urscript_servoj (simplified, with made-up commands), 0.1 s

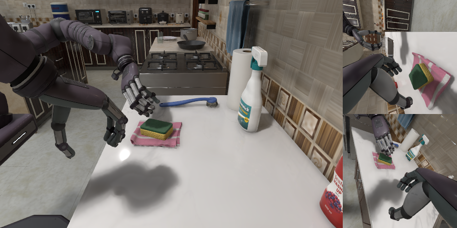R joints 45 14 62 120 -30 28 -8, 549 -149 1061, 0 0 -100, 77 64 0, 60, tips 15 5 139, 21 80 141, 4 79 140, -13 80 136, -27 83 121. L joints 63 57 84 119 -61 30 -78, 644 134 1007, 71 -18 -68, 25 97 0, 76, tips 15 4 140, 21 -88 141, 4 -87 141, -13 -88 136, -27 -91 120. Torso joints 538. Camera 713 -488 1306, -1 88 -47, 100 0 -1
right: servoj([0.7791, 0.2389, 1.0846, 2.0960, -0.5190, 0.4839, -0.1377])
right: rq_move(122)
right: set_thumb([0.015, 0.005, 0.139])
right: set_index([0.021, 0.080, 0.141])
right: set_middle([0.004, 0.079, 0.140])
right: set_ring([-0.013, 0.080, 0.136])
right: set_little([-0.027, 0.083, 0.121])
left: servoj([1.1029, 0.9877, 1.4685, 2.0771, -1.0565, 0.5190, -1.3615])
left: rq_move(84)
left: set_thumb([0.015, 0.004, 0.140])
left: set_index([0.021, -0.088, 0.141])
left: set_middle([0.004, -0.087, 0.141])
left: set_ring([-0.013, -0.088, 0.136])
left: set_little([-0.027, -0.091, 0.120])
set_torso([0.538])

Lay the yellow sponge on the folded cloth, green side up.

right: rq_move(121)
right: set_middle([0.004, 0.080, 0.140])
left: servoj([1.1189, 0.9525, 1.6184, 1.9559, -0.8536, 0.8317, -1.3615])
left: rq_move(85)
left: set_index([0.021, -0.088, 0.140])
left: set_middle([0.004, -0.088, 0.140])
